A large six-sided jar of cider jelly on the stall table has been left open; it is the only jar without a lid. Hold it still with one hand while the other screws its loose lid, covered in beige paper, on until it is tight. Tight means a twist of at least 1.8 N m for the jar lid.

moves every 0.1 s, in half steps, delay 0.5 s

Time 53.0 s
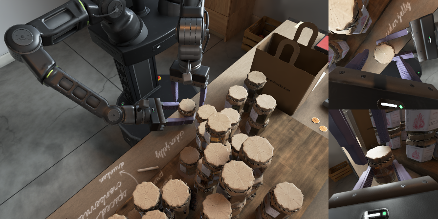C553 R510675377594529519520500402054e387606399 L509661379497600493407500537080e519562462

R451448431 L554484562470500501500
R456450431 L549488555473500500500
R474452436 L538490545479500501500
R501456445 L525492530487502500500
R528464453 L513496518493500501500
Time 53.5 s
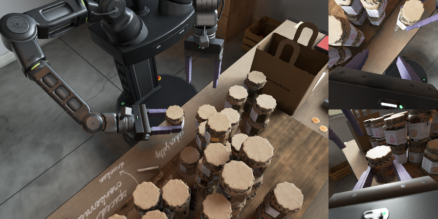C553 R496663359594529519520500402054e388595400 L524651393497595469407509535080e531541490

R548472461 L505500509497500501500
R557482470
R554490476
R547496481
R538498486
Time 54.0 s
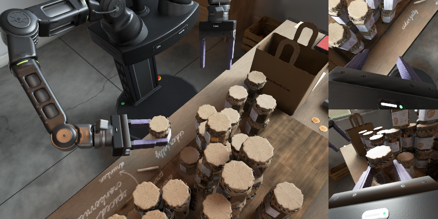C553 R489652343594529519520500402054e392594397 L534648405497587450407515534080e536537506

R529500490
R519502494
R511504496
R504504500
R502504501
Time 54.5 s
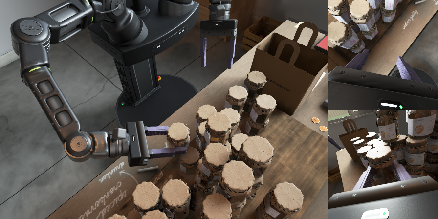C553 R503648334594529519520500402054e401596390 L535648405496586449407515533080e537537507

R501502503
hold
L501498503
hold
hold
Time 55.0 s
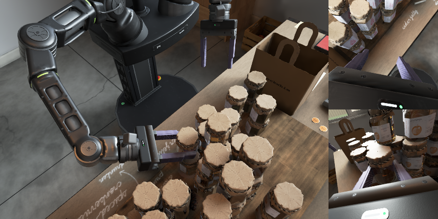C553 R508650331594529519520500402054e405599387 L535648405496586450407515533080e536537507

R500498504500500500516
hold
hold
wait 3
R497498501
R491496500
